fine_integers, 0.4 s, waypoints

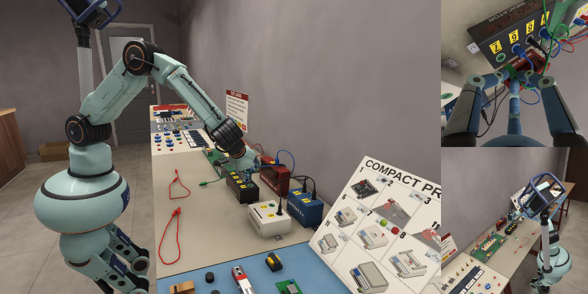R 552 -226 129, 51 45 -74, 53 51 68, 9, tips 0 -19 147, 12 7 147, -5 2 143. Base. Camera 236 -956 499, 25 91 -33, 96 -27 -1
55209,-22570,12886,10585,24518,9445,942,0,-1937,14701,1169,668,14720,-468,247,14279,0,0,0

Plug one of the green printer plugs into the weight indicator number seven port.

55478,-22486,11485,9780,25052,9540,0,0,-1953,14693,259,480,14259,352,104,13828,-1,-15,0
